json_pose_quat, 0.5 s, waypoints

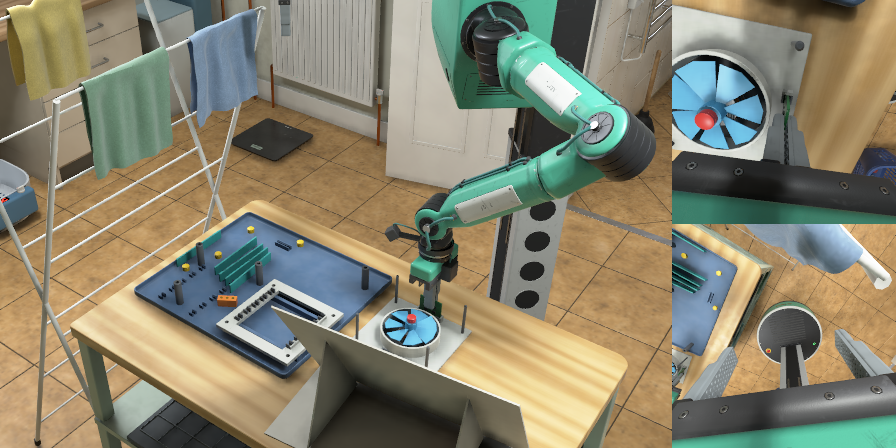R 500 -39 1297, 0 0 -100, 0 -100 0, 110. L 223 491 906, 0 0 -100, -63 -77 0, 2. Base. Camera 503 1781 2018, -5 -82 -58, -100 6 1
{"right": {"position": [0.500, -0.039, 1.297], "rotation": [0.001, 1.000, 0.000, -0.001], "gripper": 0.110}, "left": {"position": [0.223, 0.491, 0.906], "rotation": [0.000, -0.942, 0.336, 0.002], "gripper": 0.002}, "base": [0.000, 0.000, 0.000]}

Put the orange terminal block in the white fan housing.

{"right": {"position": [0.500, -0.040, 1.297]}, "left": {"position": [0.223, 0.490, 0.906], "rotation": [0.002, -0.942, 0.336, -0.003], "gripper": 0.017}, "base": [0.000, 0.000, -0.001]}
